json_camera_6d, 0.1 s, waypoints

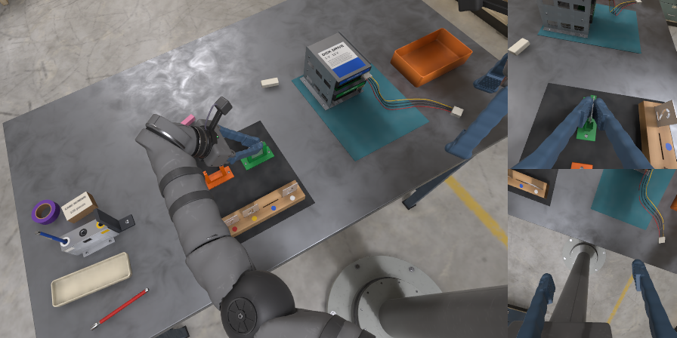R 337 -82 457, 8 43 90, 54 -78 33, 124. L 3 -58 736, 68 -2 73, 47 78 -42, 0. Camera 709, -8 -43 -90
{"right": {"position": [0.337, -0.082, 0.457], "rotation": [-0.837, -0.458, 0.299, 0.540, -0.776, 0.326], "gripper": 0.124}, "left": {"position": [0.003, -0.058, 0.736], "rotation": [0.563, -0.628, -0.536, 0.470, 0.778, -0.417], "gripper": 0.000}}

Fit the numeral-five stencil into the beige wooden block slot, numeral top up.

{"right": {"position": [0.337, -0.082, 0.457], "rotation": [-0.837, -0.458, 0.299, 0.540, -0.776, 0.326], "gripper": 0.124}, "left": {"position": [0.002, -0.060, 0.733], "rotation": [0.568, -0.621, -0.540, 0.461, 0.783, -0.417], "gripper": 0.000}}
